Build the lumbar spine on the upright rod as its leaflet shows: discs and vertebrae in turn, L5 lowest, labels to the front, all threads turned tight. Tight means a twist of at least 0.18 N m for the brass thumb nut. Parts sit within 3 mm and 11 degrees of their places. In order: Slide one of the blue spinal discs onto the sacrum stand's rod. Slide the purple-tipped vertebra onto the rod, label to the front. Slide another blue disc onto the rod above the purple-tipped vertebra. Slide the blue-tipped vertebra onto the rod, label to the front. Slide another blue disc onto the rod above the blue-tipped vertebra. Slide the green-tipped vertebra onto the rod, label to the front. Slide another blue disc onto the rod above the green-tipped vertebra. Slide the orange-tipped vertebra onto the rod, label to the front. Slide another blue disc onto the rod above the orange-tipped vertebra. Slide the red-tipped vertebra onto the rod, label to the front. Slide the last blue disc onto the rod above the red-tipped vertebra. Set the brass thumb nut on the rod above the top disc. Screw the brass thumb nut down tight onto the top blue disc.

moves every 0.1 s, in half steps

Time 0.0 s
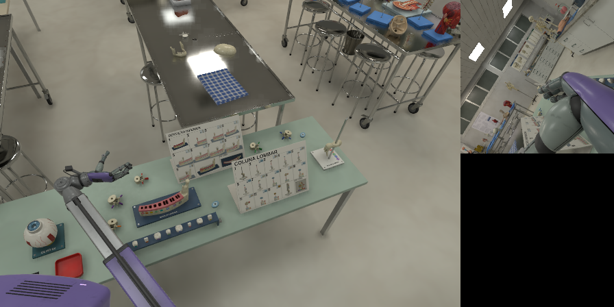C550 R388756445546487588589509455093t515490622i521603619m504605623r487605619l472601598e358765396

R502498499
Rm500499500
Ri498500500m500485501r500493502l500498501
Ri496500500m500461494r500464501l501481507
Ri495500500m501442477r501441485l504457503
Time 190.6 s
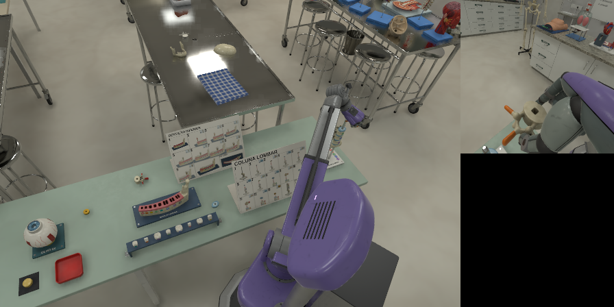C550 R662753509530590532573500431026t515513622i515575623m507533570r492529564l483531557e616717487

R497498499
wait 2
R496498509
R496500522
R492500545500498500500
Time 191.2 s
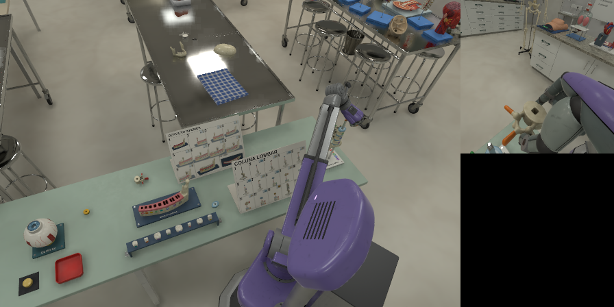C550 R662753511530590532573500431026t515513622i515575623m507533570r492529564l483531557e616717489

R491502561
R488504572
R489506574503498501500
R490508559
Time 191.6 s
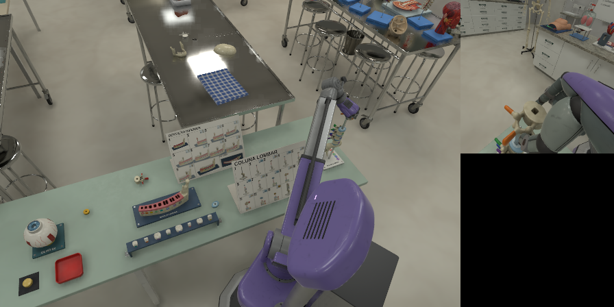C550 R660755526529590533574501432026t515513622i515575623m507533570r492529564l483531557e615718501

R493512542
R495512521500498500500
R497508506
hold
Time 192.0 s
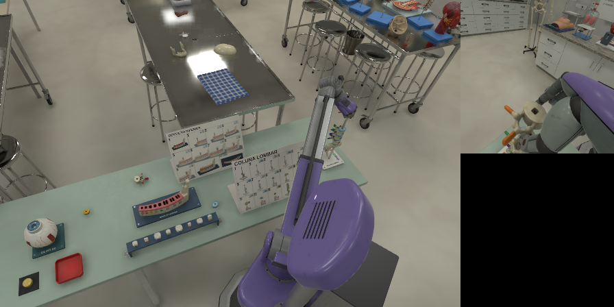C550 R660757530529590533574501433026t515513622i515575623m507533570r492529564l483531557e615720506

R498500496
R499498498
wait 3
R498500496
R498502496
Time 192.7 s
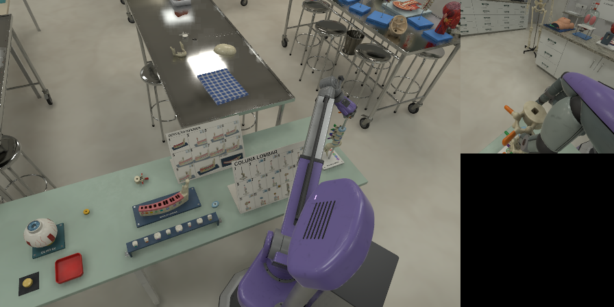C550 R660757530529590533574501433026t515513622i515575623m507533570r492529564l483531557e615720506

R499508498
R499512498
R499518498
R498522496
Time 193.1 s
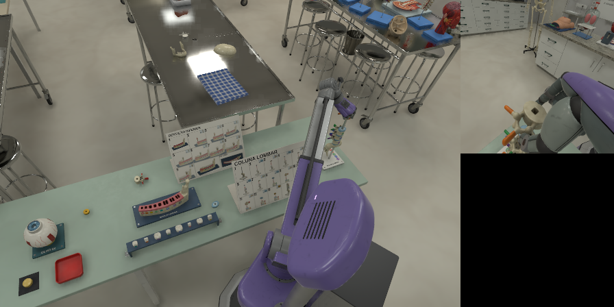C550 R660760530529590533574501433026t515513622i515575623m507533570r492529564l483531557e615722506

R497528499
R497536499
R497552499
R496566497
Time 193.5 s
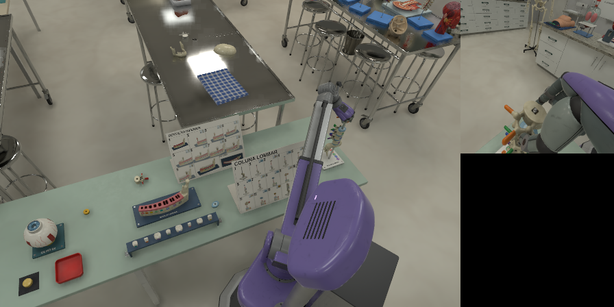C550 R660767530529590533574501433026t516513622i516576623m507533570r492529564l483531557e615729506

R496566497
R496552497
R498534496
R498518496t500516497i501479497
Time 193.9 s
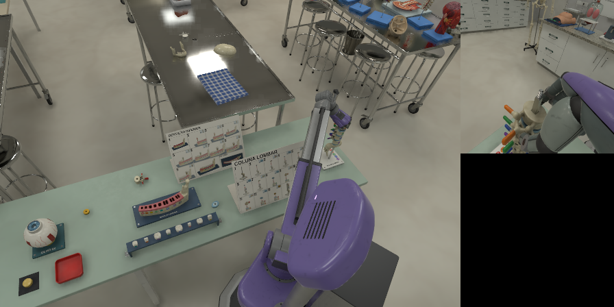C550 R660778530529590533574501433026t516513622i516576623m507533570r492529564l483531557e614738505

R496508497t500505499i500493499
Rt500499500i501500500r500500501
R497500499i501501500r500500501
Rt500499500r500500499
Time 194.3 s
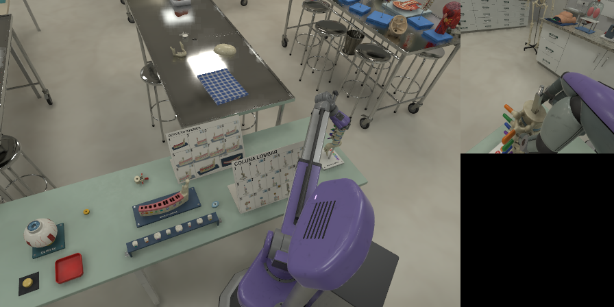C550 R660779530529590533574501433029t516512623i516578623m507533570r492529565l483531557e614740505

R499498498t500499500i499500500r500500499
Rt500497500i500502500
Rt499493499i500507499m500500505r500500503l500500503
Rt499492499i500511499m500502509r499501507l500500504
Rt499491500i499511499r499501506l500500509
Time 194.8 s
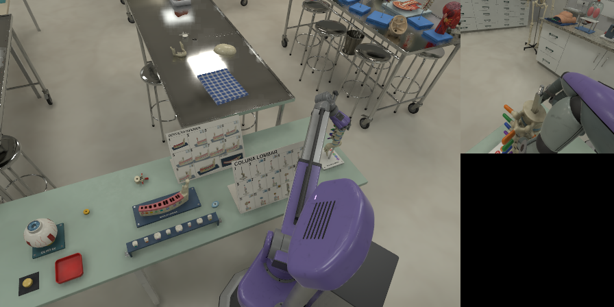C550 R660779530529590533574501433038t515505622i516584623m507533574r492529568l483531559e615740505

Rt500496500i500506499m499503509l499501510
Rt500499500i500502500m499502507r500501503
R499496498t500502500m500502507r500501503l500501504
R496488497t500503500r500501503l501501502
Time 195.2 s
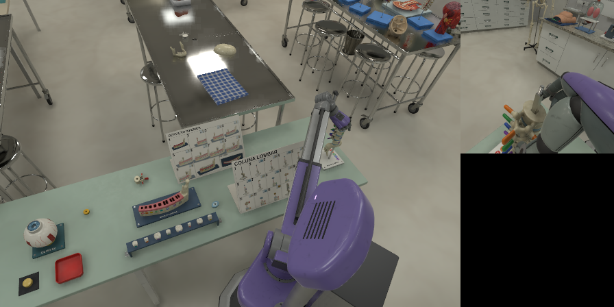C550 R660779530529590533574501433046t515502622i515591622m506536584r492530574l481532568e615739505

R494476492t500503500r500501503l501501502
R484458481m500500501
R471444470501498502500i500498500r500500502l500500502
R455440458499490503500t500504500i500495501l500500502
